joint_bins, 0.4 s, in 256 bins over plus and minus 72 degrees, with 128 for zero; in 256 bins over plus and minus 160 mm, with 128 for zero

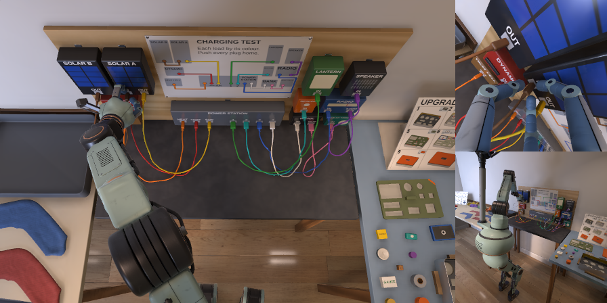R joints -38 33 88 87 -27 -13, 630 371 1049, 82 13 -56, 40 -82 41, 24, tips 0 -21 146, 16 9 145, -18 11 147. Torso joints 263. Base. Camera 178 31 1877, 35 2 -94, 9 -100 1

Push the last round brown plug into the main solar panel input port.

120 124 125 147 120 113 39 128 129 128 126 127 127 131 127 127 128 128 128 128
